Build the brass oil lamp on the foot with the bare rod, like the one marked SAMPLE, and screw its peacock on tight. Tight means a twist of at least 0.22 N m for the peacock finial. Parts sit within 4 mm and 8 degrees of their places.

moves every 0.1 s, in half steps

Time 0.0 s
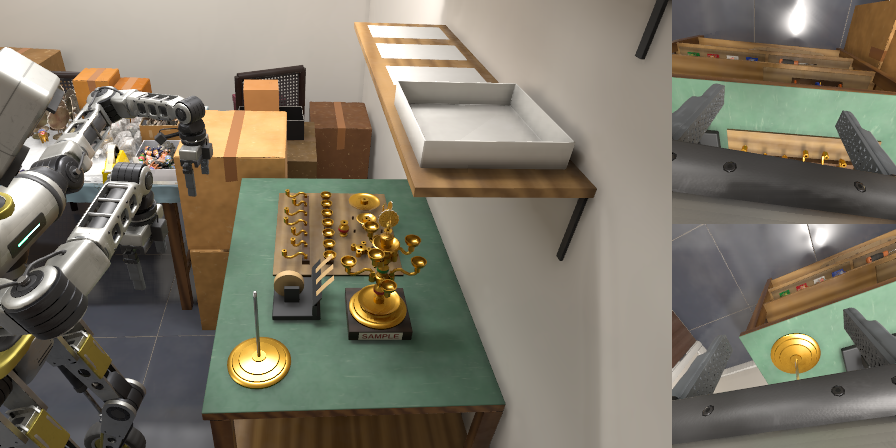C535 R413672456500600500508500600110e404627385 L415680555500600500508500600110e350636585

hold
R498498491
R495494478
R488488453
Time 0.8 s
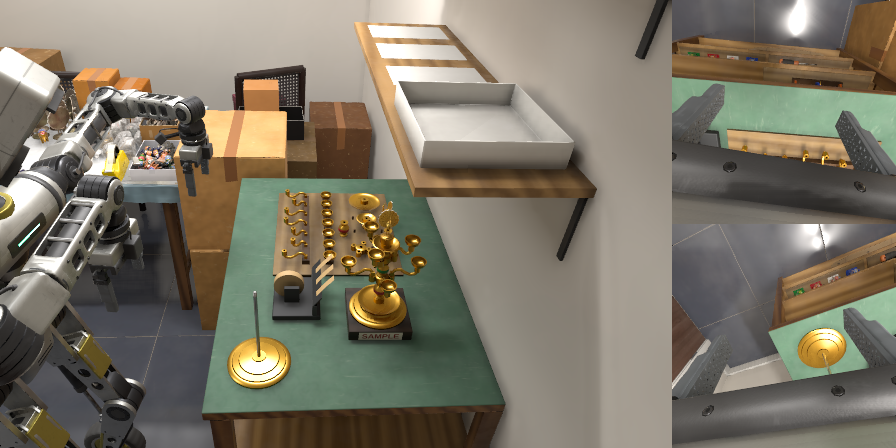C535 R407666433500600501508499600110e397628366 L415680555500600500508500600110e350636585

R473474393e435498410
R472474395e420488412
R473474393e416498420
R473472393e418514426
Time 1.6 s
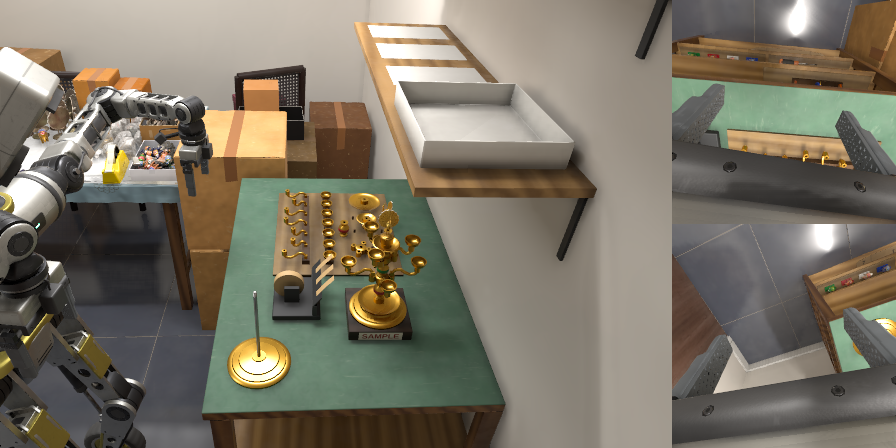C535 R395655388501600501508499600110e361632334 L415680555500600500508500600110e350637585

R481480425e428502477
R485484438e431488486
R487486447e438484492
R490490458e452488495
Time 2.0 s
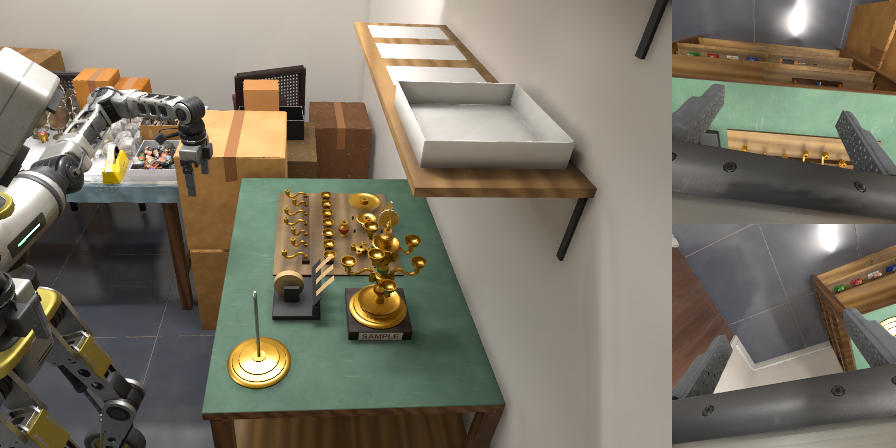C535 R392652375500600501508499600110e347631330 L415680555500600500508500600110e350637585

R495492472e469492498
R497496487
hold
hold
hold
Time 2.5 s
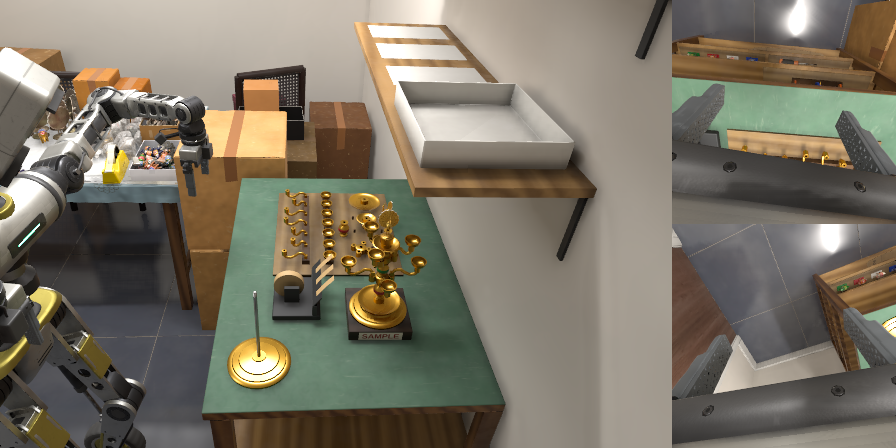C535 R391651372500600500508500600110e343630330 L415680555500600500508500600110e350637585

B500500502
B500500510
B500500521
R501500502 L499500502 B500500532
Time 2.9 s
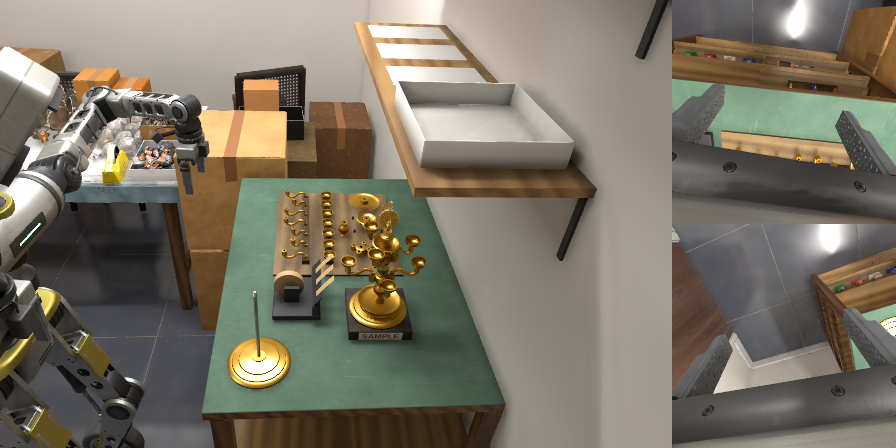C535 R394651374500600500505500600110e346630331 L412680558500600500505500600110e347637585

B500500542
B500500552
L497500501 B500500560
B500500566
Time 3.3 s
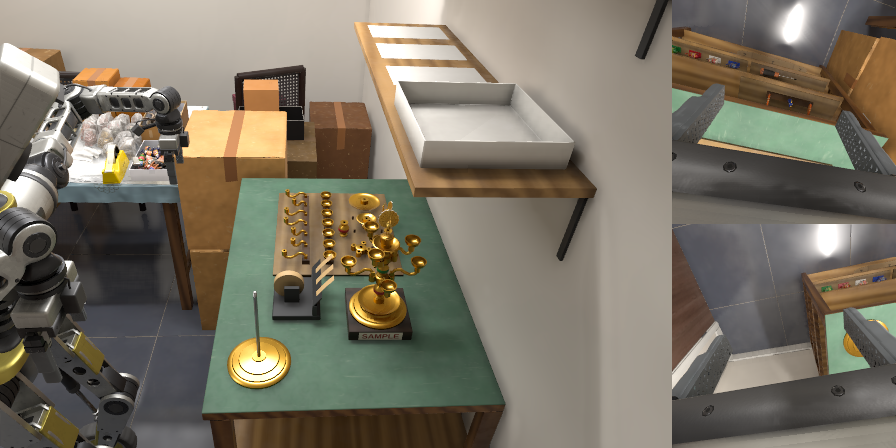C535 R407651387500600500488500599110e365630335 L393680571500600500487500599110e327637587

R502500501 B500500572
B500500576
B500500579
B500500580
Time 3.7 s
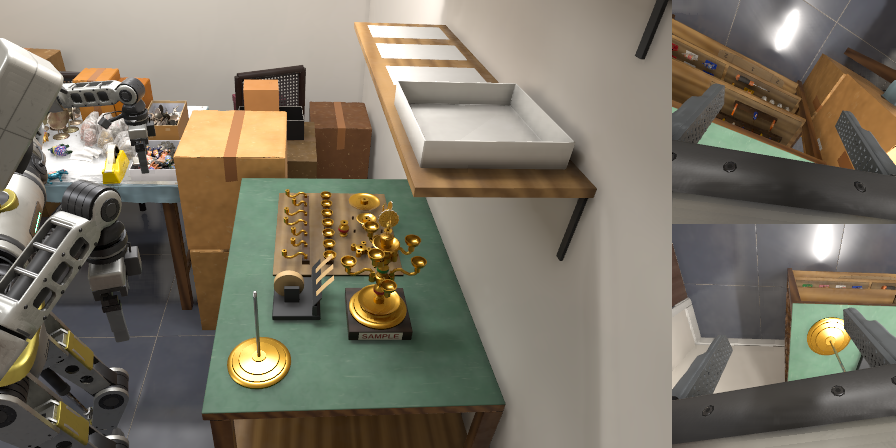C535 R421651407500600500465500594110e392630347 L365680583500600500465500594110e298637583

B500500579
B500500577
B500500573
B500500568
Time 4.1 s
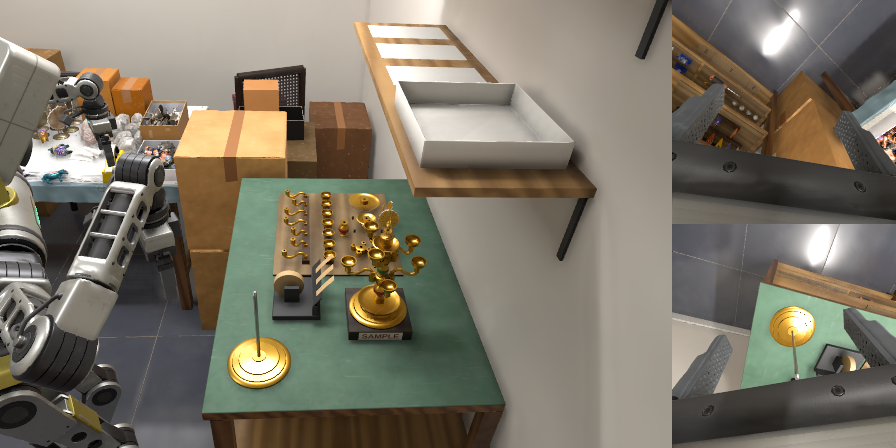C535 R430651430500600500445500583110e416629364 L336680589500600500445500583110e270637573

B500500561
B500500553
R499500498 B500500544
B500500534
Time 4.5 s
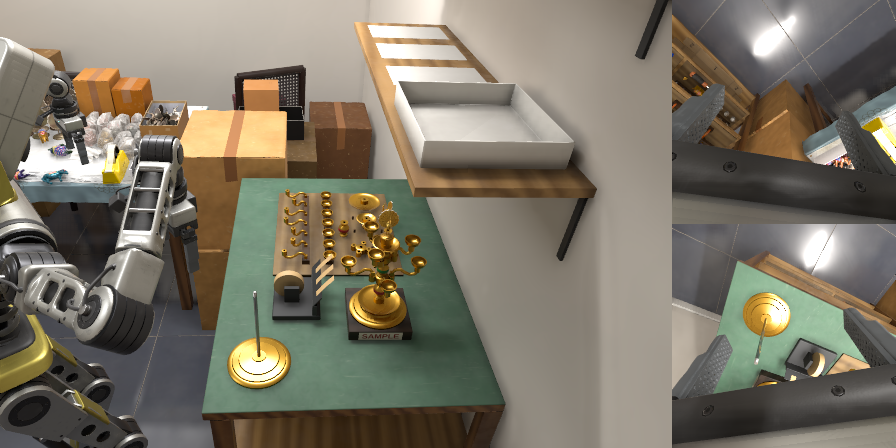C535 R433651445500600500433500574110e430630380 L316680589500600500433500574110e252637562

L502500499 B500500524
B500500513
R501500497 L503500501 B503500503
B513500499
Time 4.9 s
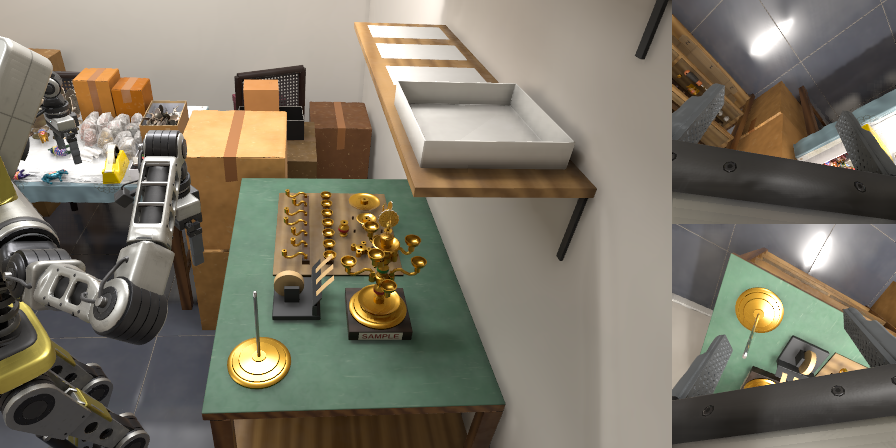C535 R434651449500600500430500572110e434630385 L312680588500600500430500572110e247637559

B527500499
B541500500
B552500499
B558500499
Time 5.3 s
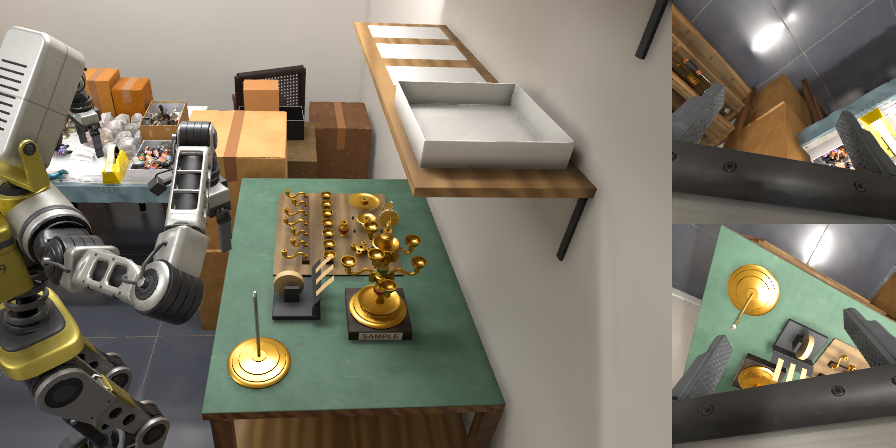C535 R445651459500600500431500572110e445630395 L324680599500600500431500572110e259637570

B561500499
B560500499
B555500499
B547500500
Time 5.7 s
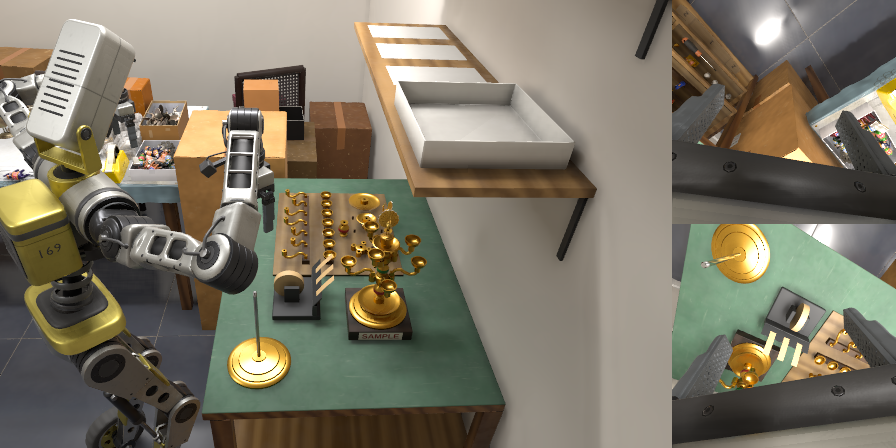C535 R466651479500600500431500572110e463630413 L345680619500600500431500572110e278637588

B535500500
B522500500
B508500499
B500500494
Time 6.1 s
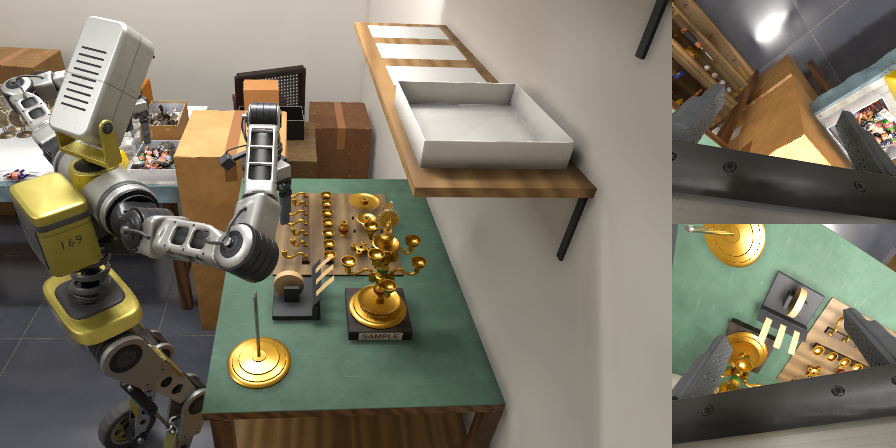C535 R472651484500600500431500572110e471630420 L351680625500600500431500572110e286637596

B498500485
B499500475
B501500465
L502500499 B501500456
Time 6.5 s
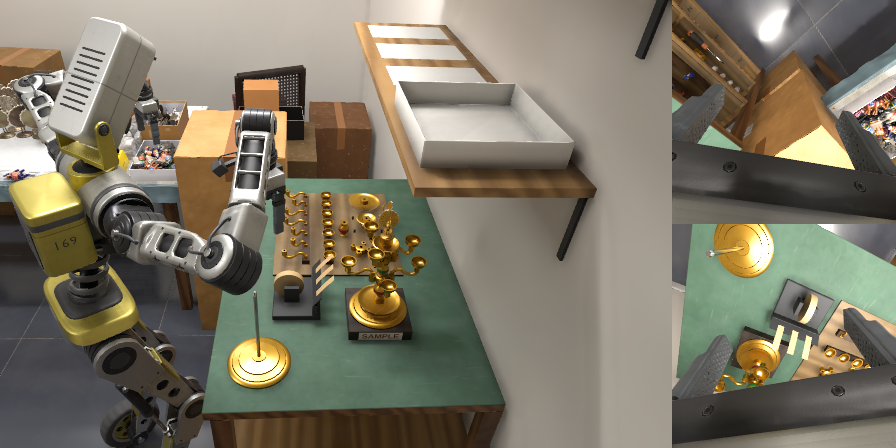C535 R470651475500600500437500578110e465630413 L362680625500600500437500578110e293637601

R499500498 L502500499 B501500448
B500500441
B500500434
L503500500 B500500428
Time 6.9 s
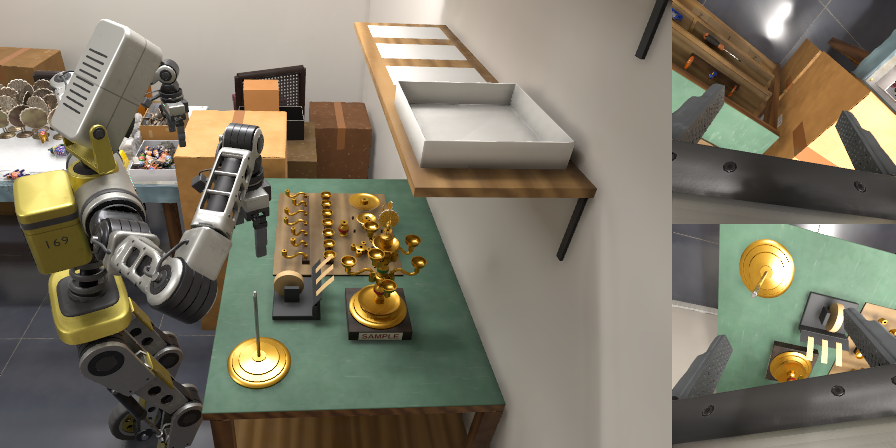C535 R466651459500600500450500587110e450630397 L383680624500600500450500587110e313637612

B500500424
B500500421
R499500499 B500500419
B500500419
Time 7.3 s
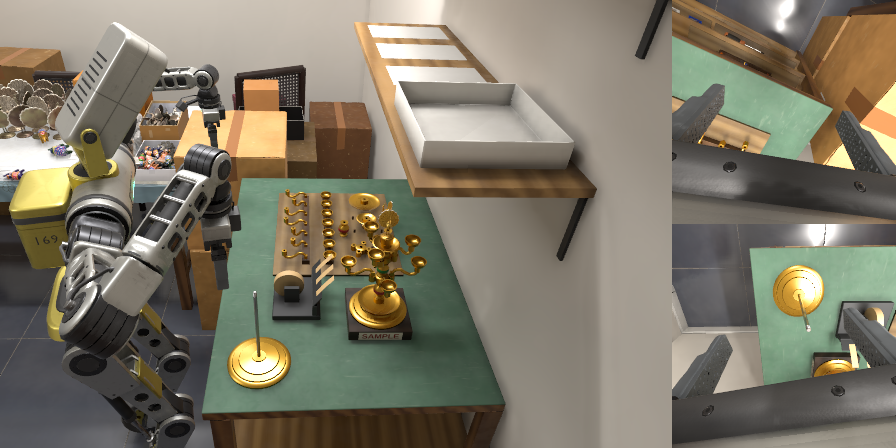C535 R455651436500600500472500596110e424630380 L413680616500600500472500596110e342637621

B500500420
B500500422
B500500425
B500500429
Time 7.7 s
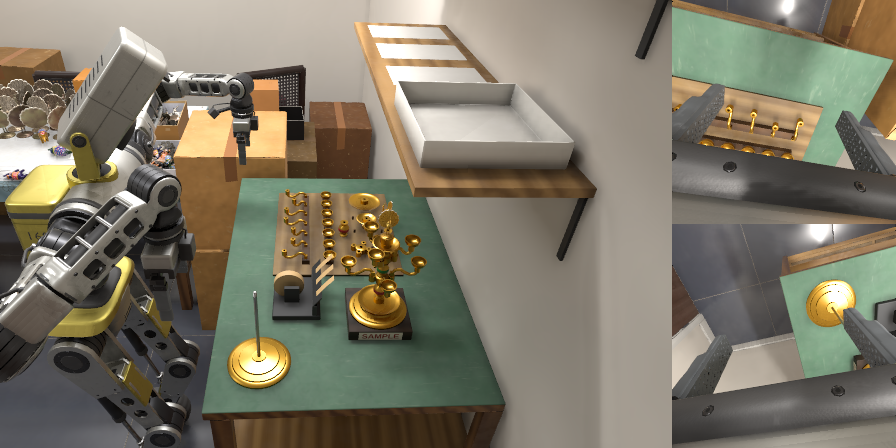C535 R436651415500600500498500600110e396630369 L443680600500600500498500600110e373637623

B500500435
B500500442
R502500501 B500500449
L500500502 B500500458
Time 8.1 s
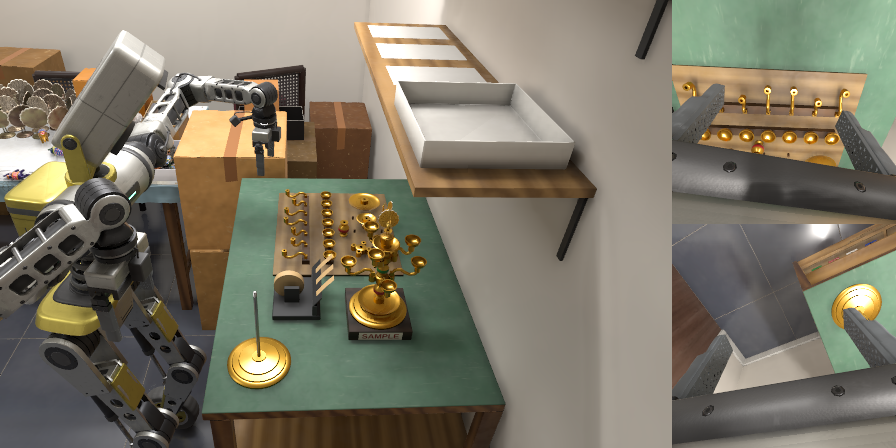C535 R422651404500600500515500599110e373630366 L460680585500600500515500599110e396637619

B500500467
B500500477
L498500500 B500500486
R502500502 L498500502
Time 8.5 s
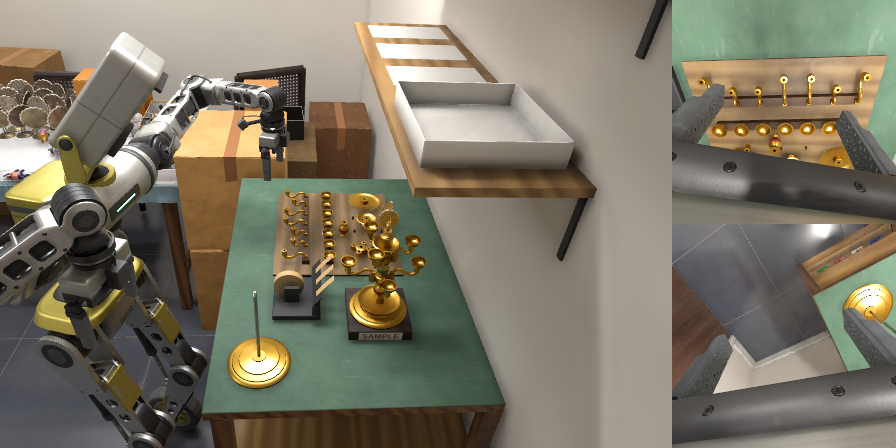C535 R417651401500600500521500598110e364630365 L465680579500600500521500598110e405637617

hold
hold
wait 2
E501503
E505514
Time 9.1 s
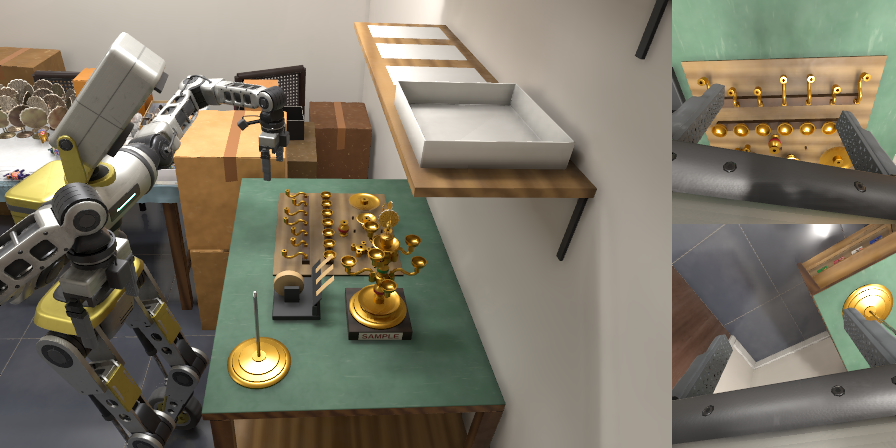C535 R417651401500600500521500598110e364630365 L465680579500600500521500598110e405637617

E509524
E509524
hold
hold
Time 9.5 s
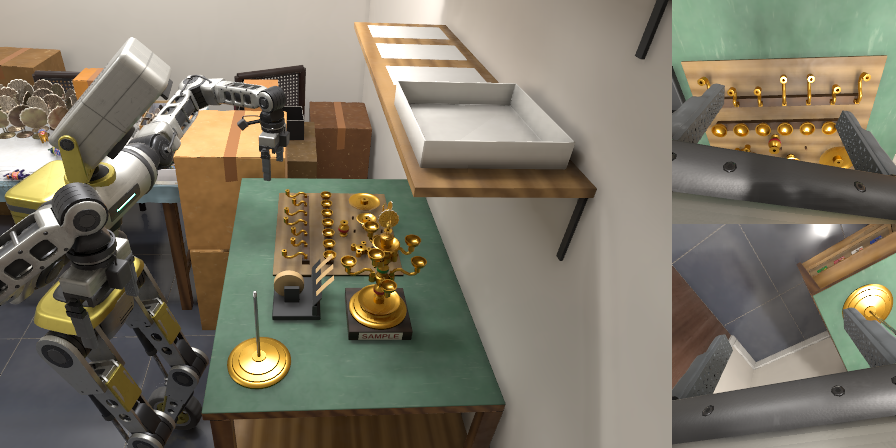C535 R417651401500600500521500598110e364630365 L465680579500600500521500598110e405637617

hold
hold
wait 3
L502500500
L506500501501500496500
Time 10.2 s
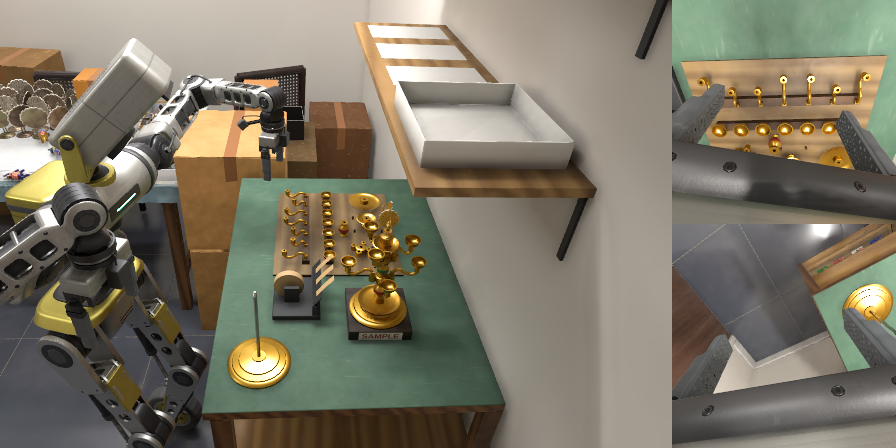C535 R417651401500600500521500598110e364630365 L465680579500600500521500598110e405637617

L515502505501498492500
L527502509500496486500
L538502513501494482500
L550498515502494476500
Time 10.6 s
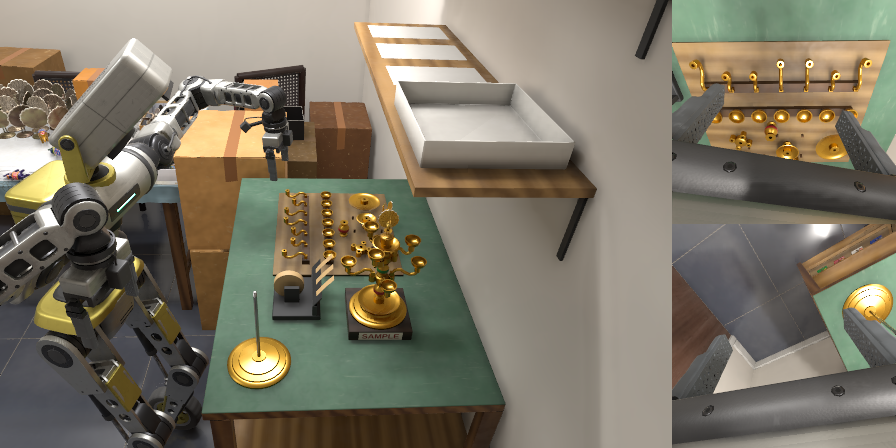C535 R417651401500600500521500598110e364630365 L471680581509600501518498598110e404638617

L560496518503494470500
L569492522504494464500e495510503
L579486527505494460500e499520504
L586478531505496456500e502518502
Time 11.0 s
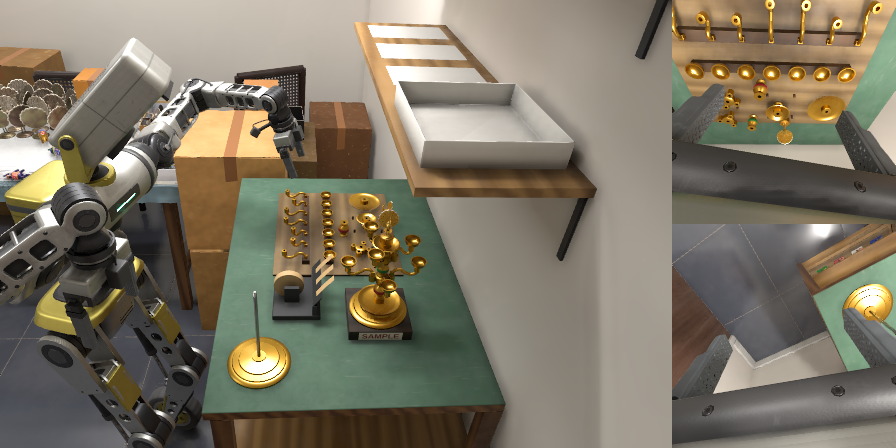C535 R417651401500600500521500598110e364630365 L485678586534594504512491599110e405641618

L590468531508498451500e500516502
L592458532511500447500e502518502
L594446532514502443500e502516502
L594434530516504442500e506514501
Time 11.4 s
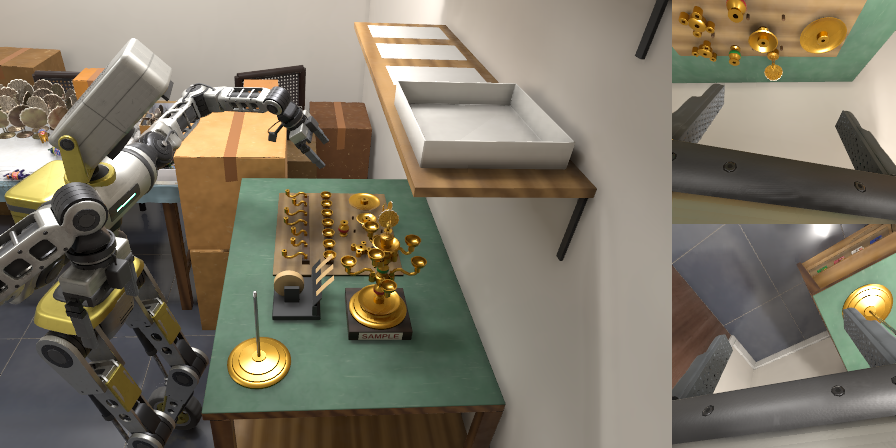C535 R417651401500600500521500598110e364630365 L502671592562578510507482598110e405645618

L590424521518508440500e508516499
L581412512522514439500e508514501
L573404500527518438500e510516500
L563396486533522437500
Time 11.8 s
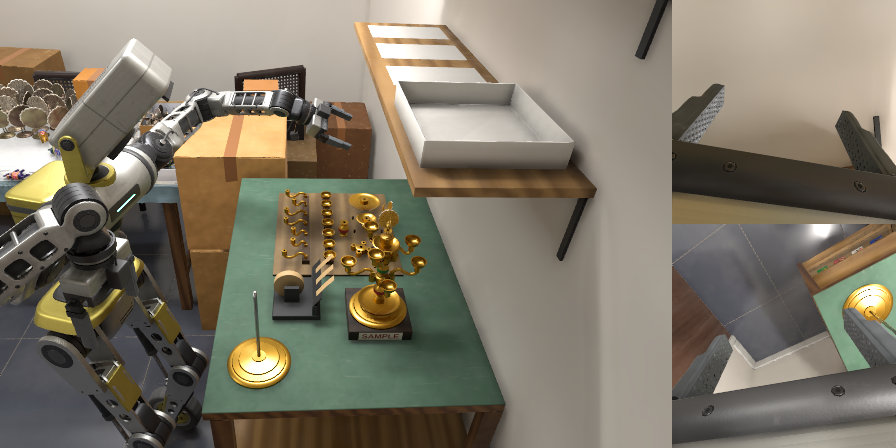C535 R417651401500600500521500598110e364630365 L521654596590542512503466594110e408649618

L550398466537526439500
L537400447540532444500e519514495
Re498496502 L524408429545536447500e519506493
L510420415551538450500e523504494
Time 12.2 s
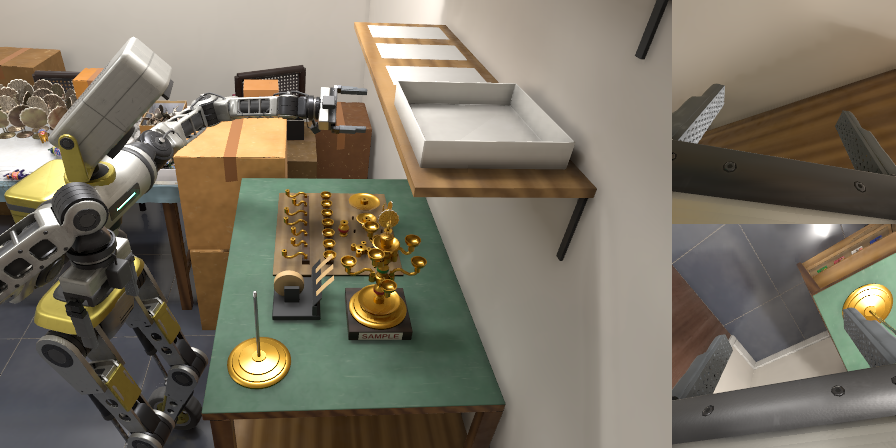C535 R417651401500600500521500598110e364629365 L531633588600499497502441580110e412652616

Re500500502 L499432394559544451500e524502492
L489460385562544460500e528502492
L479482383565544464500
L475510384568544471500
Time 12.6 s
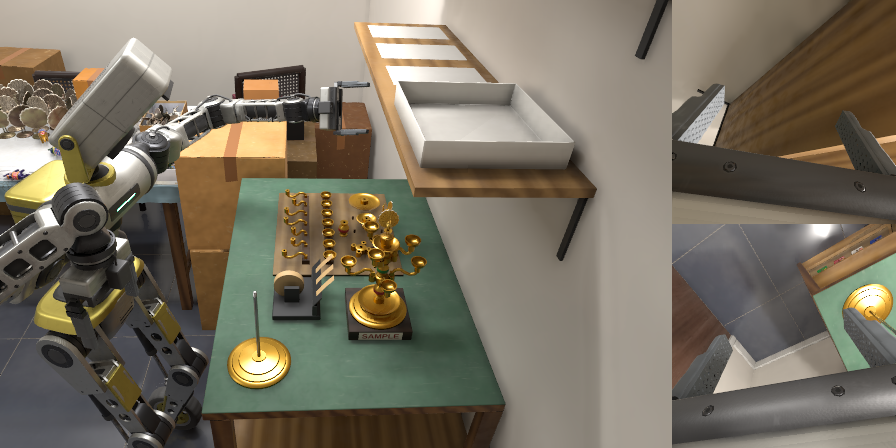C535 R417651401500600500521500598110e363629365 L529622562587477456497410543110e417652614

L473532396570542479500e524488490
L473556408575538486500
L475578429577534491500
L478586452576530495500
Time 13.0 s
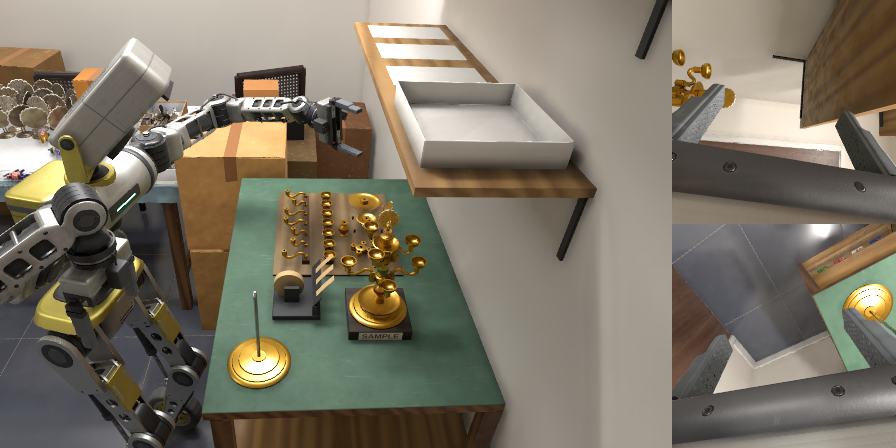C535 R417651401500600500521500598110e363629365 L523633543568500427490401491110e422650612

L482594475577526499500e516480489
L486594498577520503500e514472490
L490590521574514506500e514474490
L493582543572508508500e514478490
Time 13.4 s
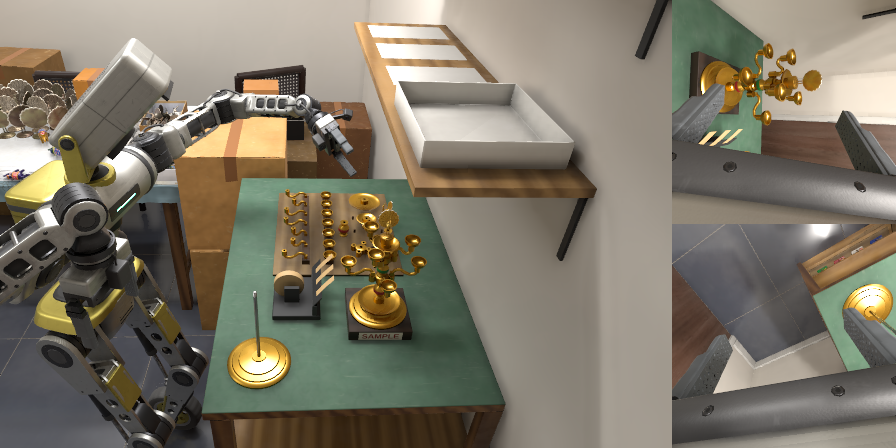C535 R417651401500600500521500598110e363629365 L520653541556543429486420441110e426645610

L496572558567504509500e510478491
L499558569563500509500e510478491
L499546577559496510500e505476493
L497532579553492509500
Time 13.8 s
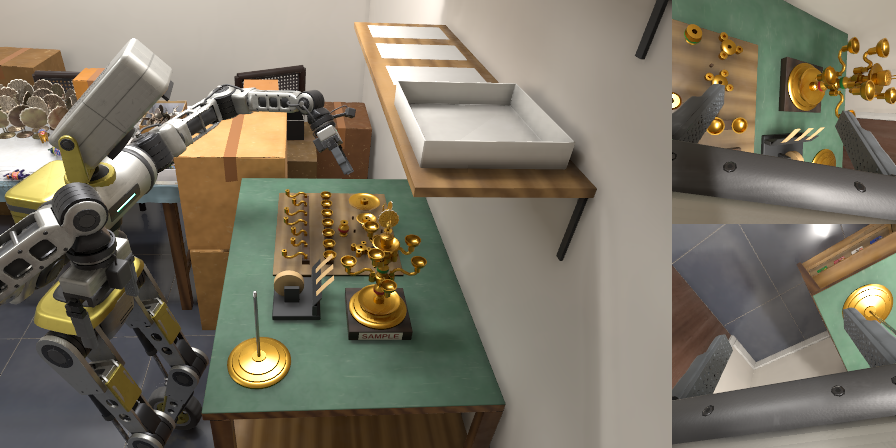C535 R417651401500600500521500598110e363630365 L520666556551574457490455411110e427640608

L497520579549490508500
L496512574543490509500
L495506566535490508500e501484496
L495502556530492505500e501482496
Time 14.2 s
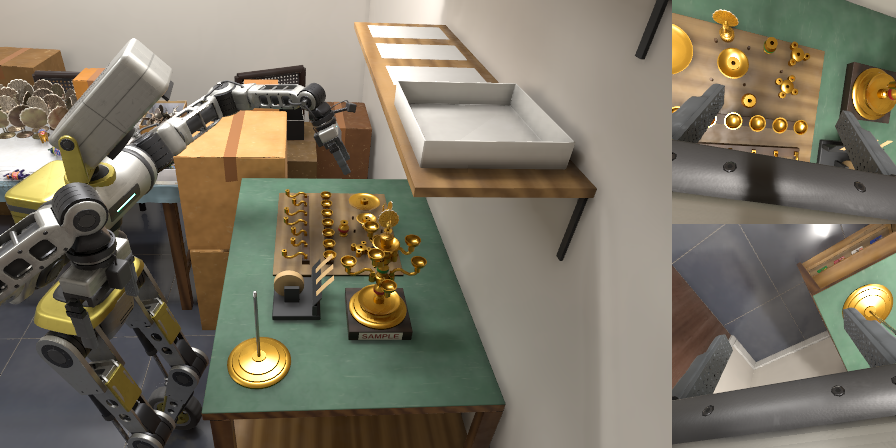C535 R417651401500600500521500598110e363629365 L519669572549586487499486401110e428637608

L496496546524492504500
L496496534518494503500
L499498520512496502500
L498500510
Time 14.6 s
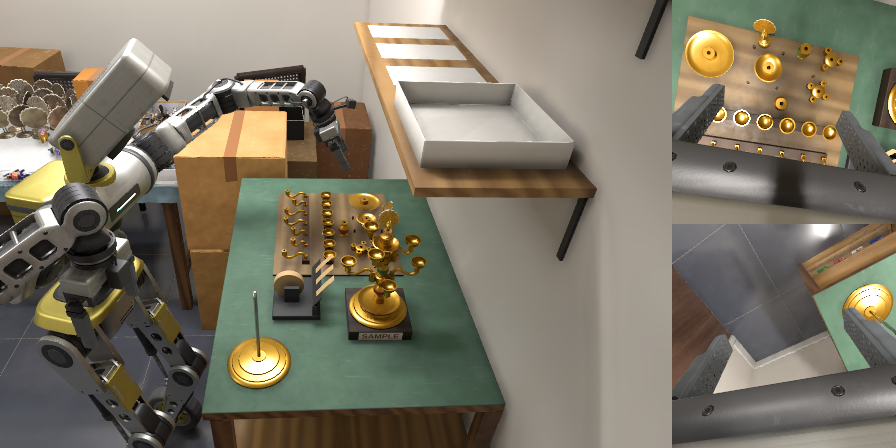C535 R417651401500600500521500598110e363629365 L518668579547588501503500400110e428635607

hold
hold
hold
L501488504
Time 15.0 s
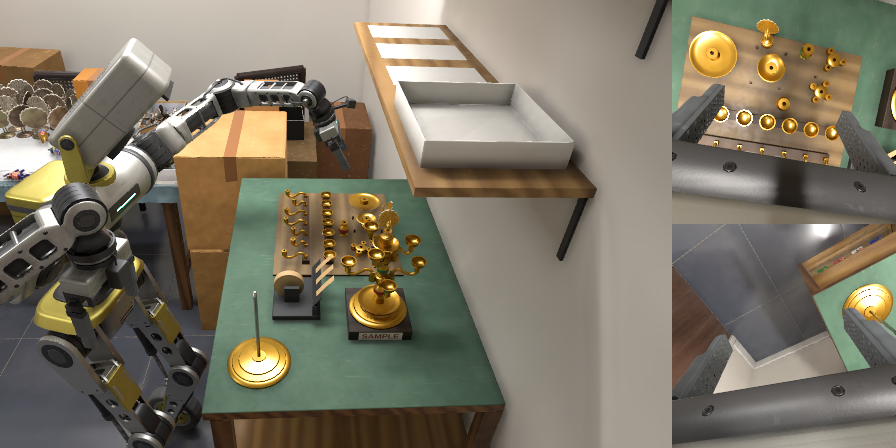C535 R417651401500600500521500598110e363630365 L518668580547588502503500400110e428635607

L504480513500500500460
L509496540501498496460
L517526568499494494460
L521554583499492492469
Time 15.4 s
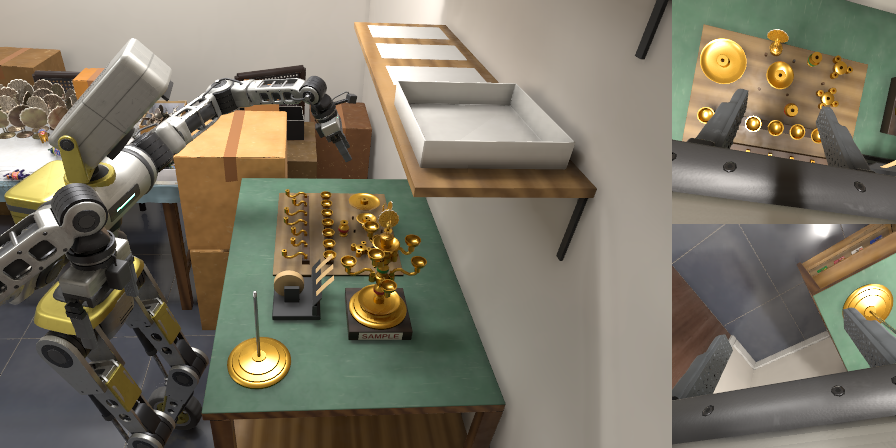C535 R417651401500600500521500598110e363630365 L520667586549587502505500400068e426637608

L523568581502490488500
L524576575502490486500
L523582571502490486500
L523586567502490488500
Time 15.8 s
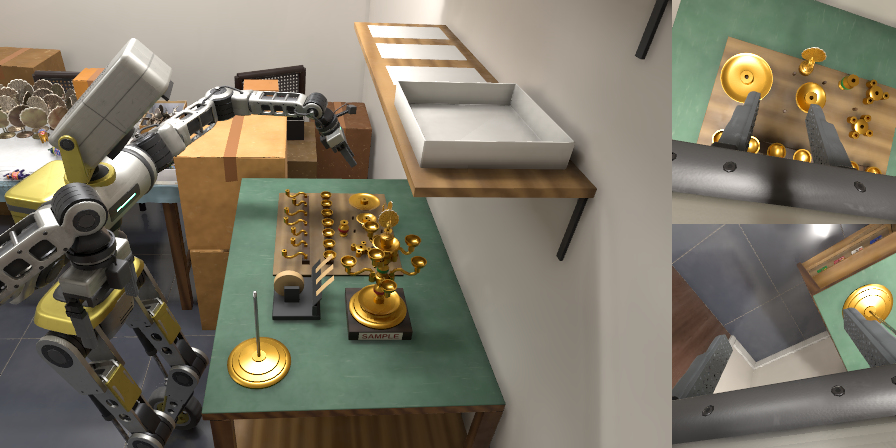C535 R417651401500600500521500598110e363630365 L525682602555583506512500401046e423644611

L526588561502490488500e504514499
L527592555502490486500e513510494
L527592547502492486500
L526592537502492490500
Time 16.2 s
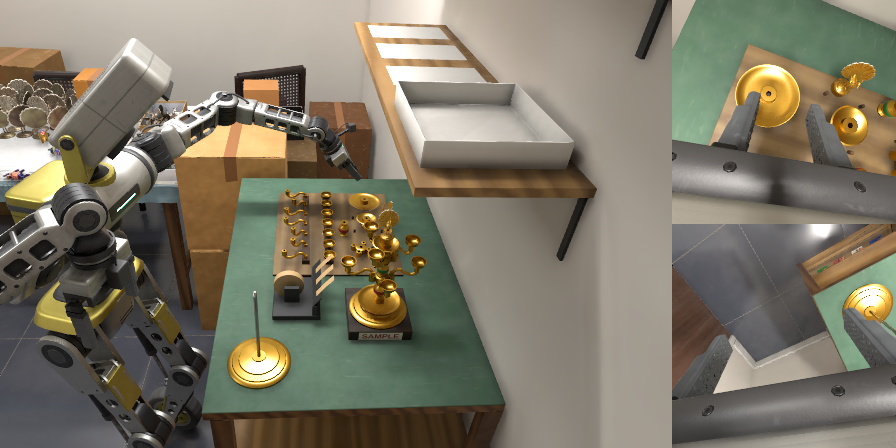C535 R417651401500600500521500598110e363630365 L530702615562578512519500402046e426647610

L528584525501494492500
L522564514
L513540504
L506518501
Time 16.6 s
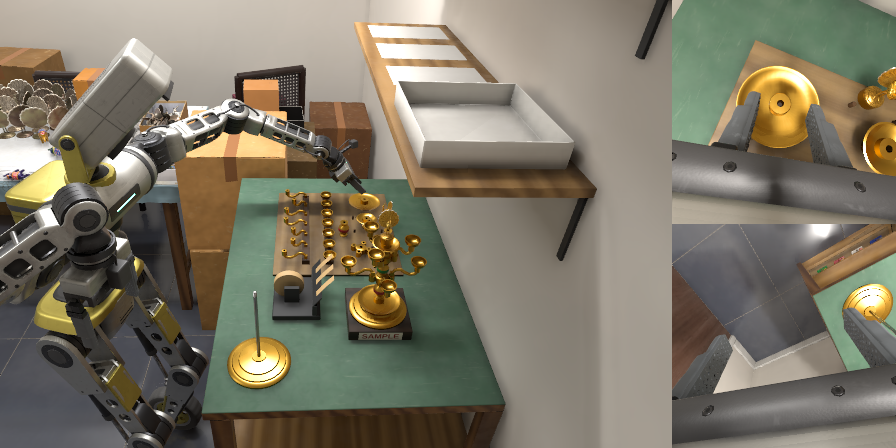C535 R417651401500600500521500598110e363630365 L535718621565575515522500402046e433651606

hold
hold
hold
L504510501
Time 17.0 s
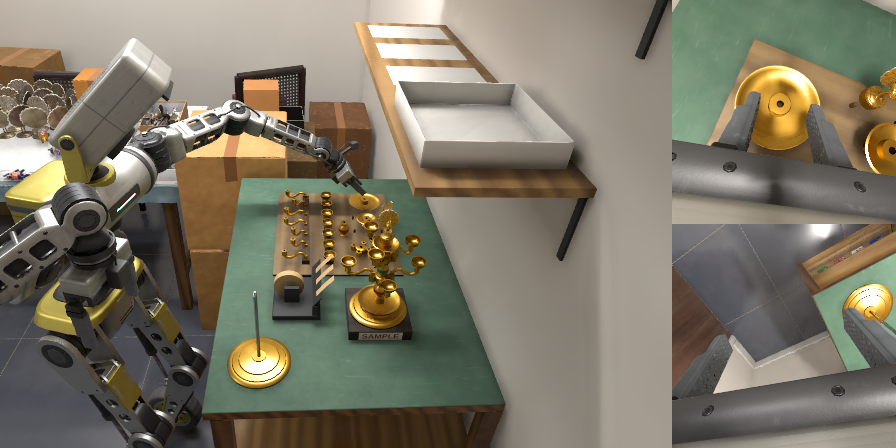C535 R417651401500600500521500598110e363630365 L536719621565575515522500402046e433651606

L506524501
L512540502
L516550503
L516544503
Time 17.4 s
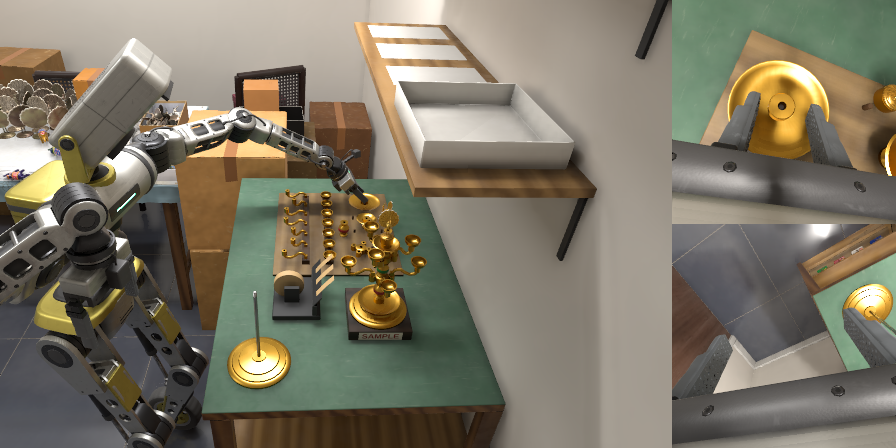C535 R417651401500600500521500598110e363630365 L538727621565575515522500402046e437655602

L510528502
L504512503500498498500
hold
L500502500500500500500
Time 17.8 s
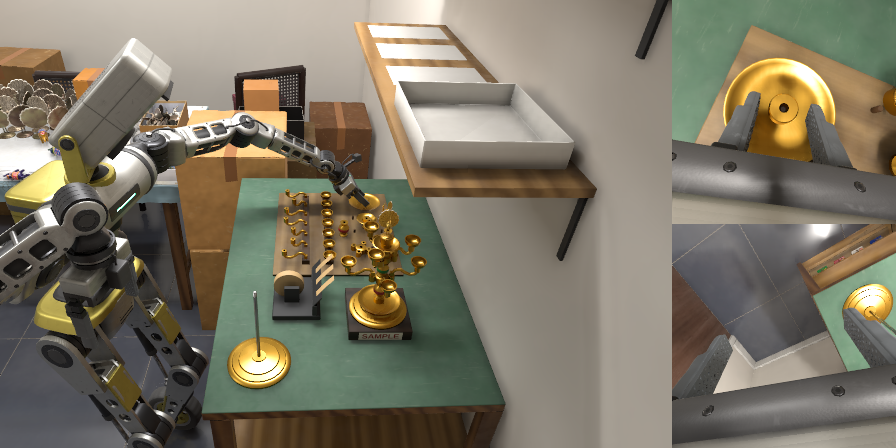C535 R417651401500600500521500598110e363630365 L539730621565574515523500403046e440658600

hold
L500500500
L500500500500500500460
L500500500500500500460
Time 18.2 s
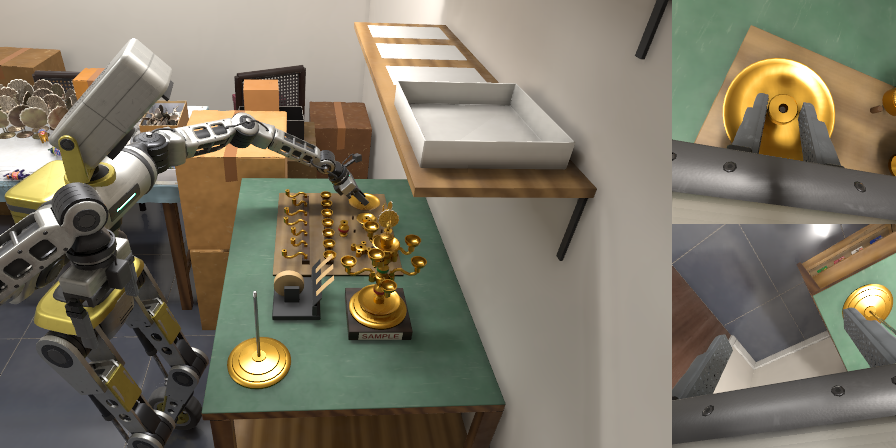C535 R417651401500600500521500598110e363630365 L539730621565574515523500403027e440658600

L500500500500500500469
hold
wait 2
L500486500
L498470498
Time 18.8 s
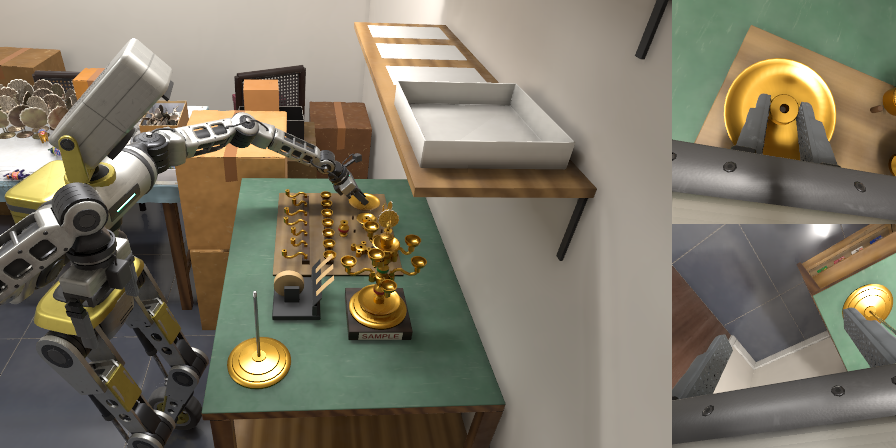C535 R417651401500600500521500598110e363630365 L539730621565574515522500403027e439658600

L494444489500502500500
L486424473500504500500
L475414453500508500500
L467416434500516498500
